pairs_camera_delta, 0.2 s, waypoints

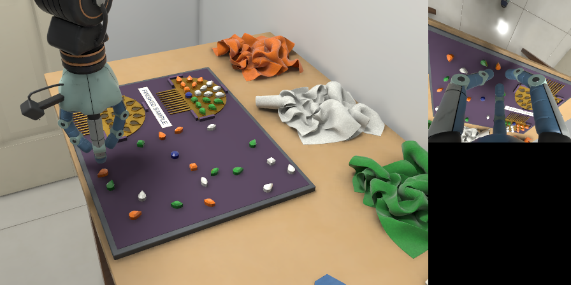R -184 6 713, -3 78 63, -30 -61 73, 25, tips 0 -21 147, 18 10 146, -17 10 146. Base. Camera 1335, 3 -77 -63

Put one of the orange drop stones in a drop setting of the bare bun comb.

position x=-1 y=+0 z=+2 rotation rx=+0.2 ry=-0.1 rz=+0.3 grip=+1 thumb thumb_x=+0 thumb_y=+0 thumb_z=+0 index index_x=+0 index_y=+0 index_z=+0 middle middle_x=+0 middle_y=+0 middle_z=+0
